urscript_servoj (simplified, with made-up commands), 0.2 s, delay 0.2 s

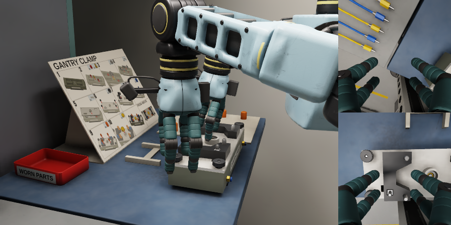R joints 100 0 -90 109 -89 92 25, 311 84 124, 17 -3 -99, -13 -99 1, 49, tips 19 -32 131, 19 34 131, -19 35 131, -19 -33 131. L joints 120 90 -106 135 -80 100 -25, 327 318 148, 0 0 -100, 34 -94 0, 52, tips 18 34 131, 19 -34 131, -19 -34 131, -19 34 131. Torso joints 682. Base. Camera 225 847 370, 21 -94 -26, -98 -22 0
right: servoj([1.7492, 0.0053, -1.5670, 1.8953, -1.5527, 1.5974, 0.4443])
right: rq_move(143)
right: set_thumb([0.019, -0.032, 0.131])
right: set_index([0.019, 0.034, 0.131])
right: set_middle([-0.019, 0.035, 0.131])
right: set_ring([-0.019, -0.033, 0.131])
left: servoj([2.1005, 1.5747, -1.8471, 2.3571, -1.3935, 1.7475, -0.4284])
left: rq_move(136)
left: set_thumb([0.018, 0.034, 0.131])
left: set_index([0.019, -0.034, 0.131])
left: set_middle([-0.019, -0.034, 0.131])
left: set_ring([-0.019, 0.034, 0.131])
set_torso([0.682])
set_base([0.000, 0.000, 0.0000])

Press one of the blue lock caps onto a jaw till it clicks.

right: servoj([1.7275, 0.4291, -1.5024, 2.1581, -1.4663, 1.6357, 0.2826])
right: rq_move(175)
right: set_thumb([0.019, -0.025, 0.131])
right: set_index([0.019, 0.025, 0.130])
right: set_middle([-0.019, 0.024, 0.130])
right: set_ring([-0.019, -0.026, 0.131])
left: set_ring([-0.019, 0.035, 0.131])
set_base([0.000, 0.000, -0.0001])
